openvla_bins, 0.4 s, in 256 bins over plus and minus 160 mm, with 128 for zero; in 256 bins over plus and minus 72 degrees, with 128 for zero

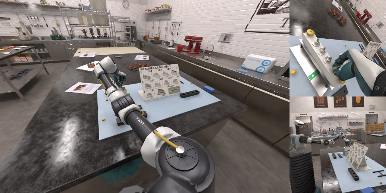R -204 -100 789, -3 81 59, 37 -53 76, 7, tips 15 33 123, 23 54 125, 6 56 125, -11 43 56, -22 42 51. Base. Head -58 34. Camera 563, 3 -81 -58

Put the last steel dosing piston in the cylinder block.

127 132 131 128 128 128 0 128 128 128 128 128 128 128 128 128 128 128 128 128 128 128 128 128 128 128 128
